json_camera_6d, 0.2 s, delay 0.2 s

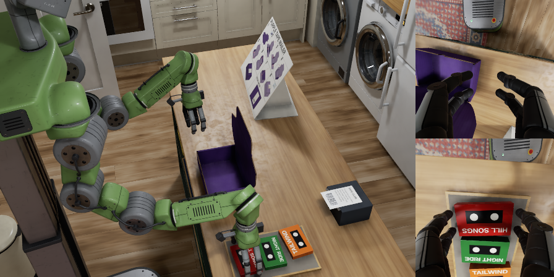R 118 362 1410, 5 75 66, -28 -62 73, 114, tips 19 -66 148, 18 65 148, -18 65 148, -18 -65 148. L -46 -47 1716, 12 86 50, -33 -43 84, 43, tips 18 29 147, 18 -29 147, -18 -29 147, -18 29 147. Base. Camera 2112, -5 -75 -66
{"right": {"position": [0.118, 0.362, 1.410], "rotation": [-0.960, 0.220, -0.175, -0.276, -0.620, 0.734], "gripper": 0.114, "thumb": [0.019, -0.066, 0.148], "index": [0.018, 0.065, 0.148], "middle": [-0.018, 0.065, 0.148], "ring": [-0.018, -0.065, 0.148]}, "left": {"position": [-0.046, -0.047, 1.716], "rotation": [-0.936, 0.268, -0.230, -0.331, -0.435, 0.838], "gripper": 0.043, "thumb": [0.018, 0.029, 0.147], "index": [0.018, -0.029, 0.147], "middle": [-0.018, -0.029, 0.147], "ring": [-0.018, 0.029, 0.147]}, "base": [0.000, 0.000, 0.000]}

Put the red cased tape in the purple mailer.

{"right": {"position": [0.119, 0.370, 1.418], "rotation": [-0.959, 0.223, -0.173, -0.277, -0.619, 0.735], "gripper": 0.102, "thumb": [0.019, -0.067, 0.147], "index": [0.018, 0.068, 0.147], "middle": [-0.018, 0.067, 0.147], "ring": [-0.018, -0.067, 0.147]}, "left": {"position": [-0.047, -0.047, 1.716], "rotation": [-0.936, 0.268, -0.230, -0.331, -0.435, 0.837], "gripper": 0.043, "thumb": [0.018, 0.029, 0.147], "index": [0.018, -0.029, 0.147], "middle": [-0.018, -0.030, 0.147], "ring": [-0.018, 0.030, 0.147]}, "base": [0.000, 0.000, 0.000]}
